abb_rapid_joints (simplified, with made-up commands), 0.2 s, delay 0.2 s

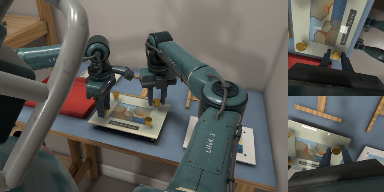R joints 95 10 -92 53 -86 92 12, 592 -76 68, 1 0 -100, 51 -86 1, 32. L joints 90 23 -83 87 -90 97 -24, 491 72 67, -1 0 -100, -100 -3 1, 32. Torso joints 319. Base. Camera -51 -235 546, 78 25 -57, 31 -95 2
T_ROB_R: MoveAbsJ [95.4,10.4,-92.1,53.5,-85.6,91.9,12.1], v10, fine, tool0;
T_ROB_R: g_MoveTo 31.6;
T_ROB_L: MoveAbsJ [90.0,22.7,-82.7,86.7,-90.1,97.4,-24.1], v10, fine, tool0;
T_ROB_L: g_MoveTo 31.8;
Set_torso [319.5];
Set_base [0.0,0.0,0.0];

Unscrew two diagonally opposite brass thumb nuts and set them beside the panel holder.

T_ROB_R: MoveAbsJ [97.4,10.2,-95.8,53.6,-82.6,90.5,67.3], v80, fine, tool0;
T_ROB_L: MoveAbsJ [90.2,22.8,-82.2,86.6,-89.8,97.8,-79.8], v10, fine, tool0;
Set_torso [316.1];
Set_base [0.0,0.1,0.0];
